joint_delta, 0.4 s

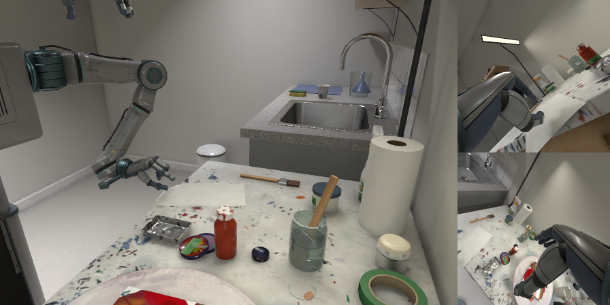R joints 133 13 99 88 67 108 -156, 416 119 519, 0 0 -100, 93 38 0, 93, tips 15 -10 122, 21 103 119, 4 105 123, -13 105 119, -28 101 98. L joints 88 58 3 127 -118 160 -99, 345 342 42, 76 24 -60, -57 -17 -80, 12, tips 15 -26 122, 15 -69 123, 7 -36 86, -8 -31 79, -18 -32 70. Torso joints 838. Camera 916 -322 476, -43 82 -37, 89 46 -2

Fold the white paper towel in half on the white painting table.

R497501499503499498502500 L208598763451366459429501t500500500i500501500m500500500r499500499l500500500 T502
